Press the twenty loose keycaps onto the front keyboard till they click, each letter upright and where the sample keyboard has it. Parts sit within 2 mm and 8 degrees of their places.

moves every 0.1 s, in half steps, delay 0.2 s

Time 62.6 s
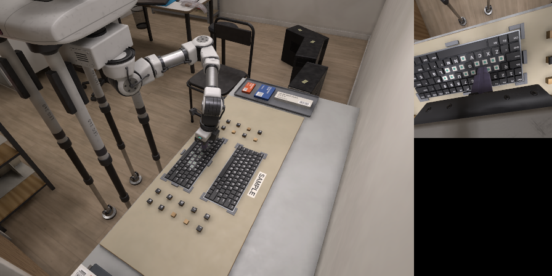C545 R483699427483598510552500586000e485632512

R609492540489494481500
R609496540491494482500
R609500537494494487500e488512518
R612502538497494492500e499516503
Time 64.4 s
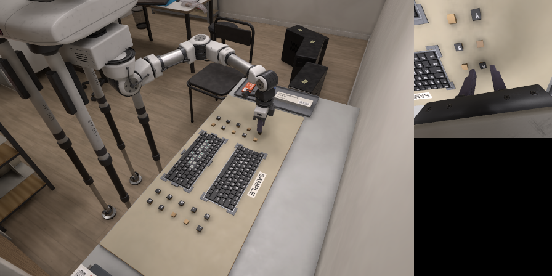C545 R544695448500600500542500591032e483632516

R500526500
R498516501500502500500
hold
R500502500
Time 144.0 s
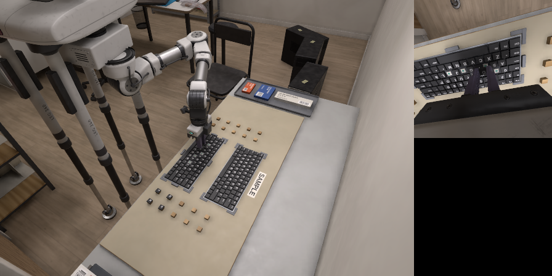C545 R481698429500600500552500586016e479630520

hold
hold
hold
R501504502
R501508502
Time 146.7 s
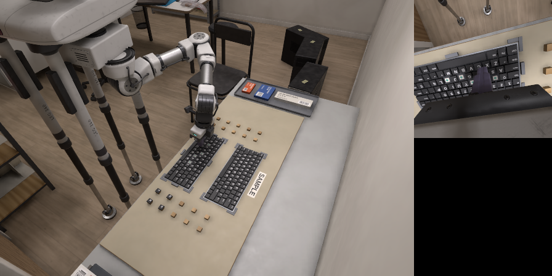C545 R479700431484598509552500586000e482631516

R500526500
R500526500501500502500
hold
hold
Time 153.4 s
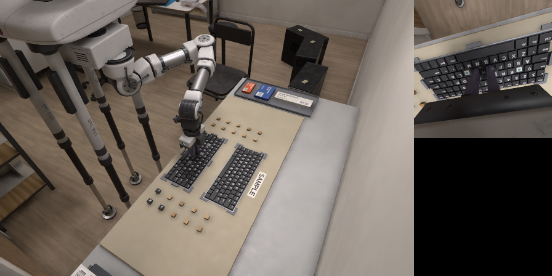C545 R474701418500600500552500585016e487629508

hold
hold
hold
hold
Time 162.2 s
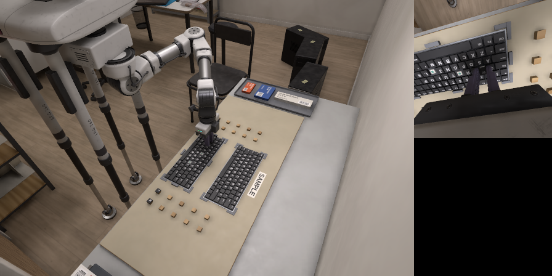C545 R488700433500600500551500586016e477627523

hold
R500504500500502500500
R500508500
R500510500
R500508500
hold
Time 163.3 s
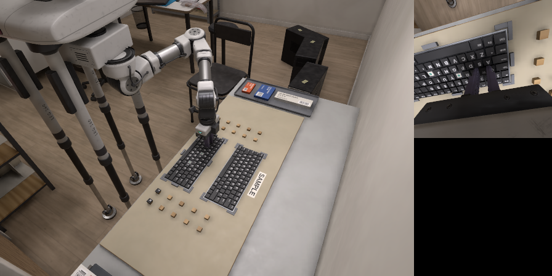C545 R488702433500600500552500585016e477628523

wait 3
R492490503508500512500
R486482504514500524478
R488484503512500521500
hold
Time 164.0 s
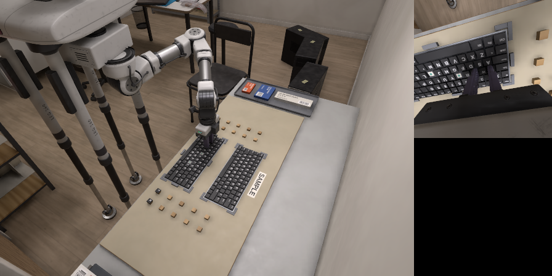C545 R488701433497600502552500585021e478627522

R498498501
hold
hold
R500502500501500502500
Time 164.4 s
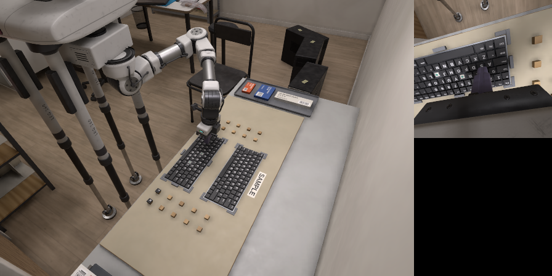C545 R486699434488599507552500585000e480626519

R500508500504500507500
R500514500508500512500
R500522500
R500526500502500503500
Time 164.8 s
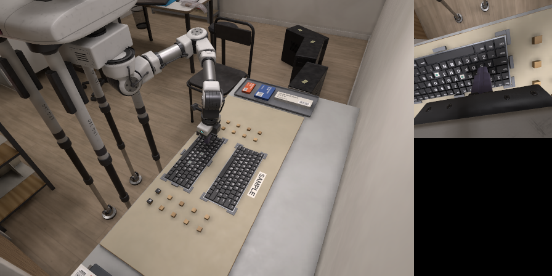C545 R486699434486599508552500585000e480626518

R498524501
R498524501
hold
R498524501
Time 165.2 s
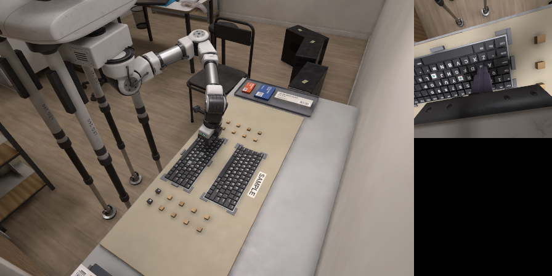C545 R486702434483598510552500585000e482628516

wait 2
R498504501
R496484498501500502532
R484468484499500498500
R470458462497502495500
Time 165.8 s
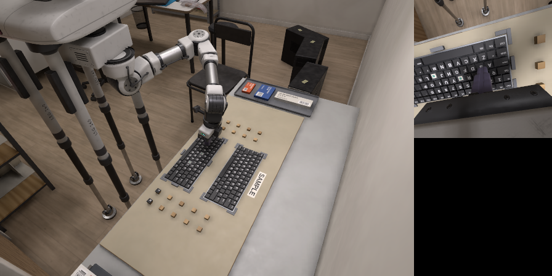C545 R486701434483598511552500585000e482628516

R452468439493502490500
R439482420491502487500
R432492413490502485500
R431496412490504485500e542498416
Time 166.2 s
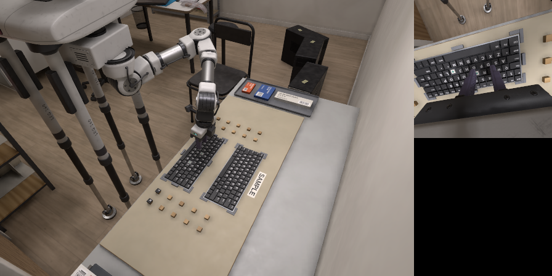C545 R479695425488599508553500585032e484624512

R430500410491504487500e543500399
R431502409492504488500e541498388
R433502410e534498378
R433500410
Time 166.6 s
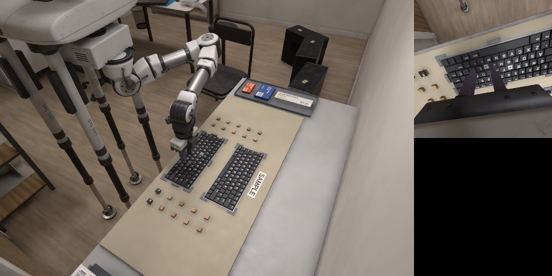C545 R464694407498600502555500584032e492623495

R433500410500502500500
R434500412500504500500
R441502424
R452502439498502501500
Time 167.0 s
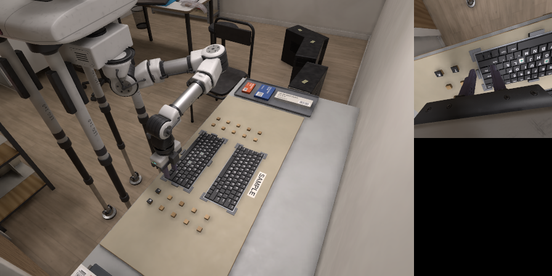C545 R450694388500600501556499583032e497622469

R467502457
R479502473
R492502488
hold
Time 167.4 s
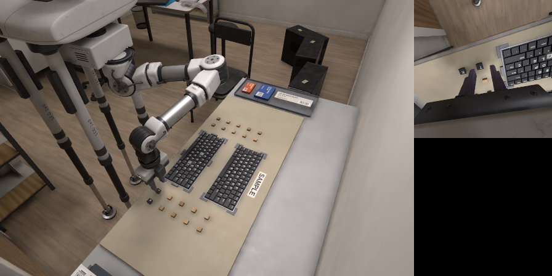C545 R441694377500600500557500582032e496623450

hold
R500500500
R500502500
R499516498500502500500
R499530498
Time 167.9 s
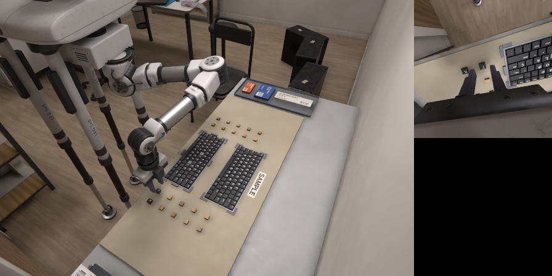C545 R440695376500600500557500582032e496623448

R500534500
R502526499
R500516500
hold
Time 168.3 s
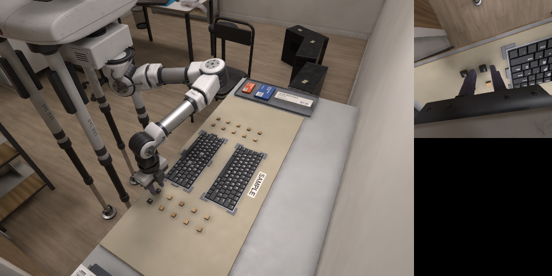C545 R440699376500600500558500582032e496625447

R500502500
hold
R500500500500500500483
hold
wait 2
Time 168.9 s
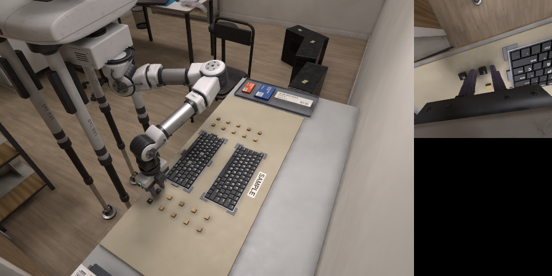C545 R440701376500600500558500582032e496626447

hold
hold
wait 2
R500488500
R502476503
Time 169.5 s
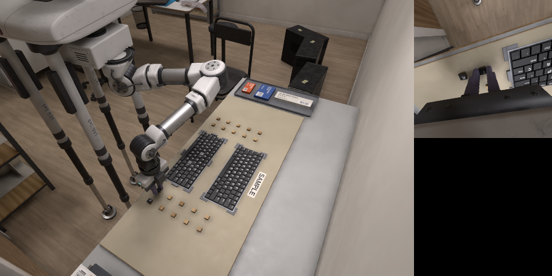C545 R440701376500600500558500582016e496626447

R516470516
R531472535500498500500
R551480557
R564488573500496500500
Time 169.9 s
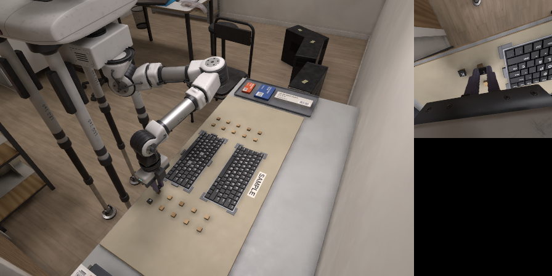C545 R441698377500600500558500582016e496624449

R570496583500496500500
R572498582500496500500
R572500582500496500500
R572500582502496499500e474504619
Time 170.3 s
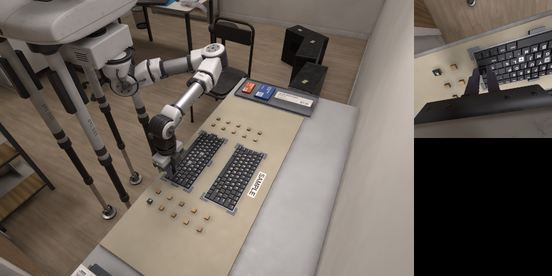C545 R455695393500600500556500583016e497622470

R573504583502496499500
R571506580502496499500
R565514575500496500500
R554520562
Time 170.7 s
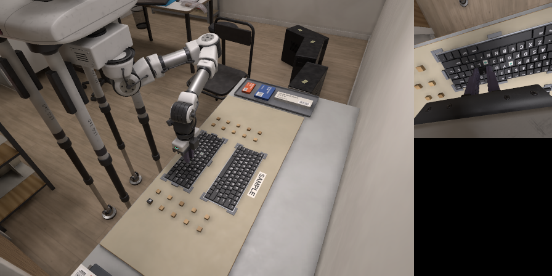C545 R469695407500600500554500584016e492623495

R537522540
R518518519
R506510506
hold
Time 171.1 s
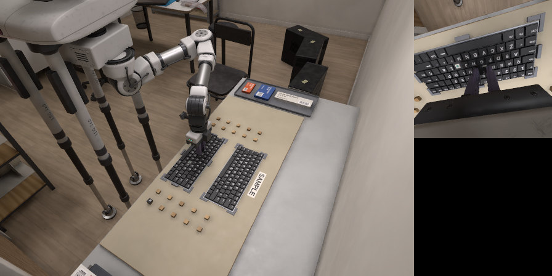C545 R480699420500600500552500585016e485625510

hold
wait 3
R502506499500498500500
R502510499
R500510500
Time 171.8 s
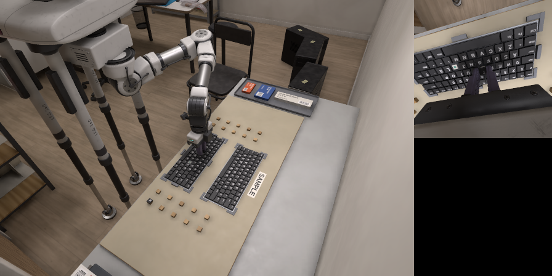C545 R481700421500600500552500585016e485625511

R500508500
hold
R500502500500500500505
hold
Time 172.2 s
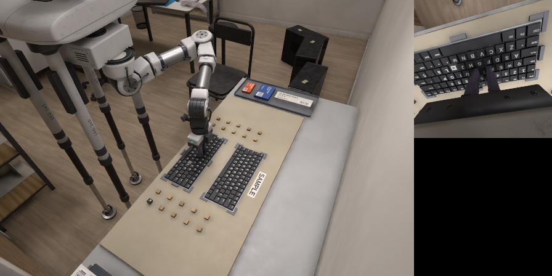C545 R481701421500600500551500586016e485626511

hold
hold
hold
hold
hold
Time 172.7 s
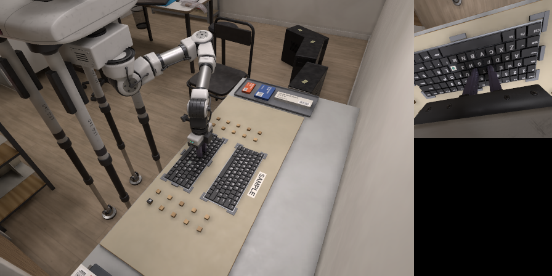C545 R481702421500600500551500586021e485626511

hold
R493490504509500513500
R486482507514500524478
R487484506512500521500
R494494502
hold
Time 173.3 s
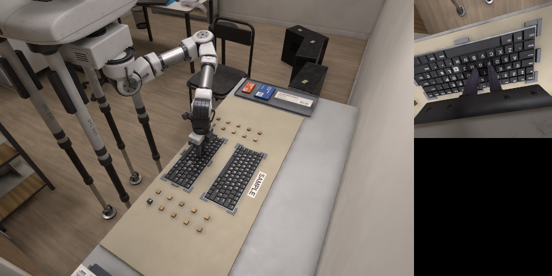C545 R479699421490599506551500586021e486625509

hold
hold
hold
R500506500504500507500
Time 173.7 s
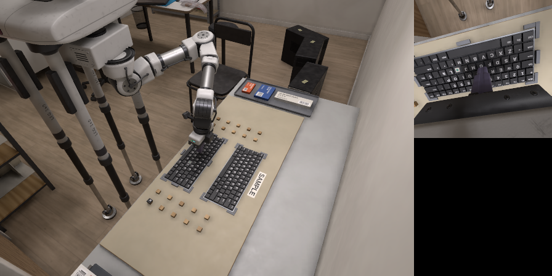C545 R479699422488599507551500586000e487625508

R500514500508500512500
R500522500505500511500
R500526500
R500524500
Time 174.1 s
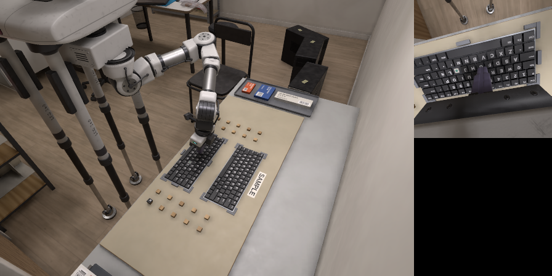C545 R479701421483598510551500586000e488626506

R501526502
hold
hold
R501504502
R499484498502500499532
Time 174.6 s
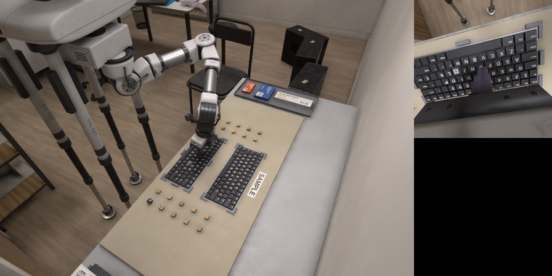C545 R479702421482598510552500586000e488628505

R487468485501500497500
R469460465496502493500
R453468440493502490500
R441482424491504487500
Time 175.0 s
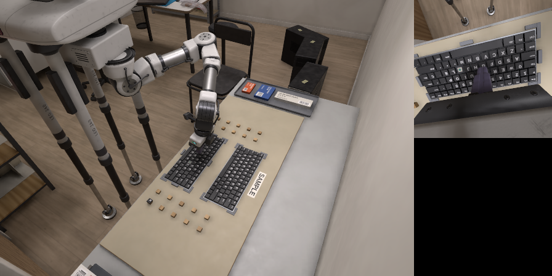C545 R477698419483598510552500586000e489626505

R435492414492504484500
R432498413490504485500
R432500413491504487500
R434500412492504488500
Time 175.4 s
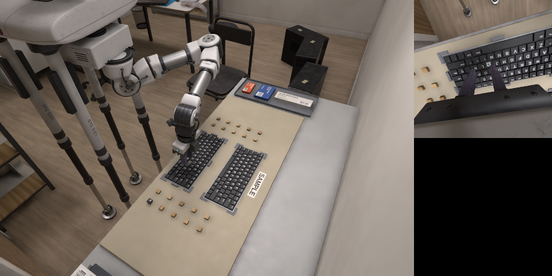C545 R465694404494600505554499584032e493622491

R432500413496504493500
R432500413496504498500
R435500414498504501500
R436500415500504500500
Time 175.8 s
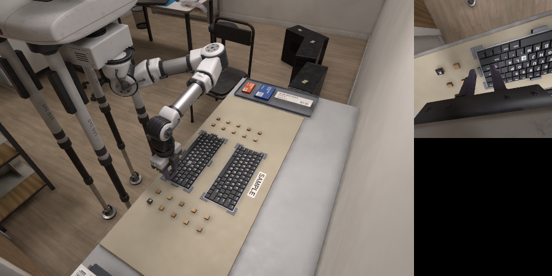C545 R450694387500600501556499583032e497620467

R443502425500504500500
R452504439
R469502458
R480502475
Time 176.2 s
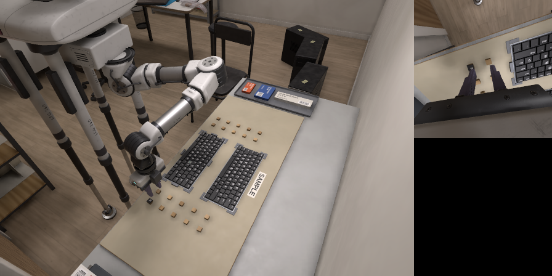C545 R438694371500600500558499581032e495621443

R492500488
hold
R500500500
hold
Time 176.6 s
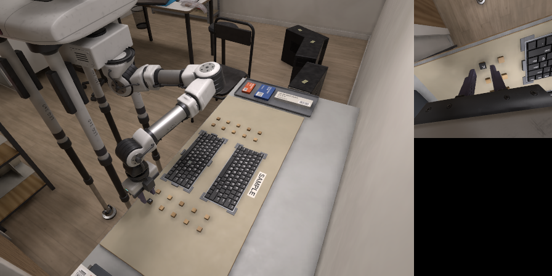C545 R434695366500600500558500581032e492622435

R500502500
R500514500500502500500
R500528500
R500534500
R500528500
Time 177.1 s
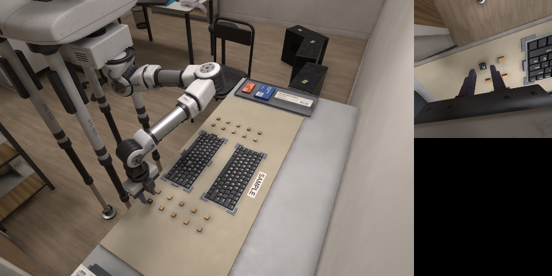C545 R434696366500600500559500581032e492622435

R500518500
R500508500
hold
hold
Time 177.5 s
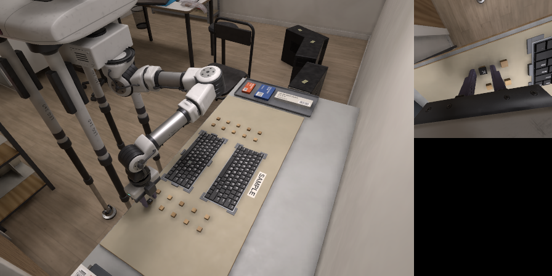C545 R434701366500600500559500581032e492625434

R500500500500500500482
hold
hold
hold
hold
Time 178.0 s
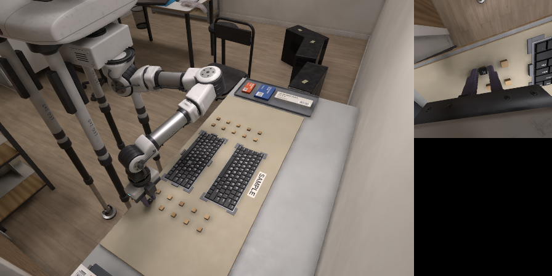C545 R434702366500600500559500581024e492625434

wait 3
R500486500
R502474503
R518470524
R537474548500498500500
R554480572500496500500e523492598
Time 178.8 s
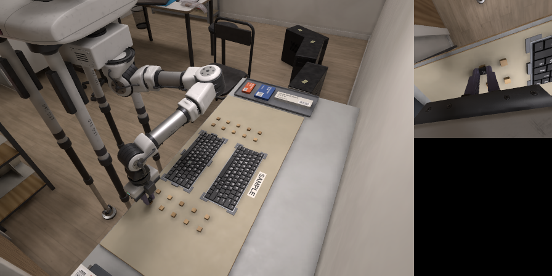C545 R434700366500600500559500581016e492624434

R565488586500494500500
R570496593500494500500
R571500595500494500500
R571502595500494500500
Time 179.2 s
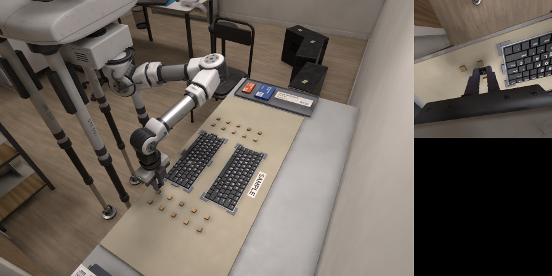C545 R444695379500600500557500582016e496622452

R571506595
R567514590503496501500
R561520580503494501500
R541522554
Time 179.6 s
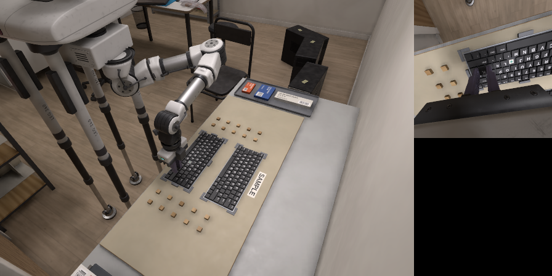C545 R457695395500600499554501584016e496621481

R521518527
R506512508
R503504501
hold
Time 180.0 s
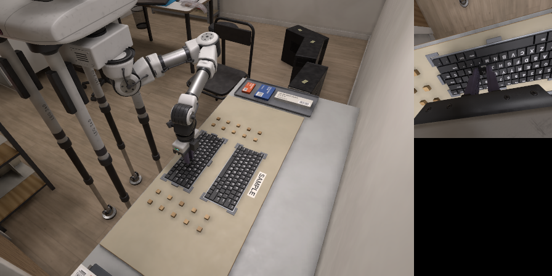C545 R468699410500600500552500586016e492622496

hold
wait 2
R500504500
R499508498
R499510498
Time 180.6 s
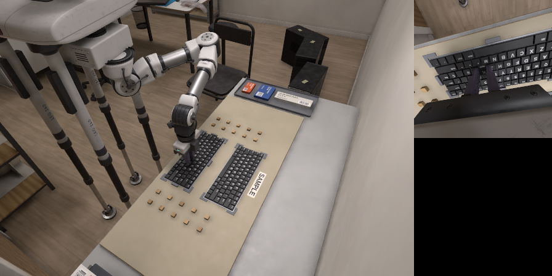C545 R469700410500600500552500586016e492622496

R500508500
R500506500
R500502500500500500505
hold
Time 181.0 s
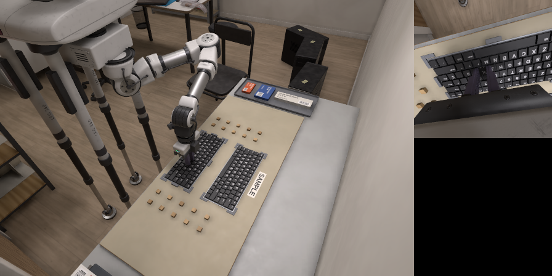C545 R468701410500600500552500586016e492623496

R500500500
hold
hold
hold
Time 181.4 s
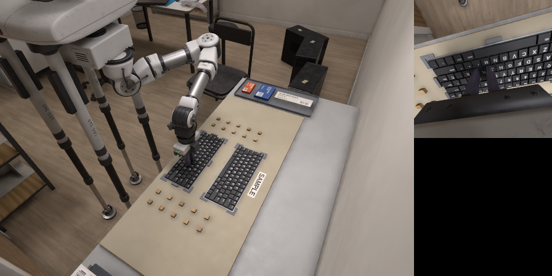C545 R469702410500600500552500586020e492623496

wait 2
R493490507506500513500
R488482511514500524479
R489484509512500521500
hold
